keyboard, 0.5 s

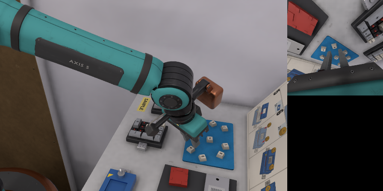R 123 518 536, 29 93 23, -61 0 79, 22. Camera 566, -1 57 82, 100 1 0

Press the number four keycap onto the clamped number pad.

> d3 f17 w2
